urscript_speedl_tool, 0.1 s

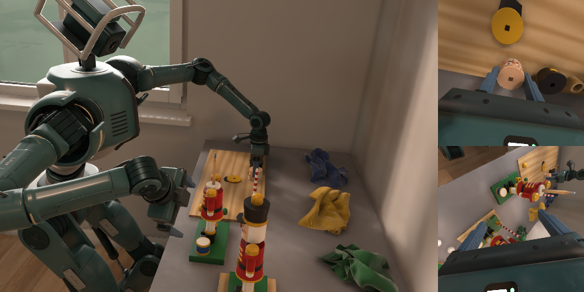R -55 522 789, 33 73 60, 18 -67 72, 110. L 179 724 1378, 1 100 0, 12 0 99, 51. Base. Camera 1501, 2 41 91, 100 -5 0

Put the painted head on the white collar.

speedl(in_tool([0.000, 0.000, 0.000, 0.00, 0.00, 0.00]), a=5) # right
rq_move(0) # right
speedl(in_tool([0.006, -0.044, -0.116, 0.00, 0.00, 0.00]), a=5) # left
rq_move(156) # left
set_base([0.000, 0.000, 0.00])
